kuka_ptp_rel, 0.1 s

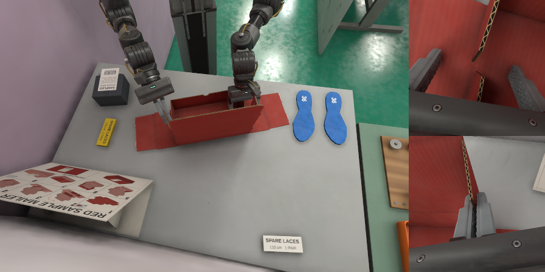R joints -6 5 -15 115 -3 -49 8, 523 -153 186, 83 23 -51, 25 -97 -3, 3. L joints 2 6 -39 94 32 -68 11, 456 127 18, 45 1 -89, 4 -100 1, 90. Torso joints 916. Base. Camera 866 -50 798, -40 1 -92, 15 99 -6

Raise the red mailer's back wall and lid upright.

R: PTP_REL {A1 -1.48, A2 0.14, A3 -0.25, A4 0.55, A5 0.75, A6 1.71, A7 -1.07}
R: GRIP(4.6)
L: GRIP(90.0)
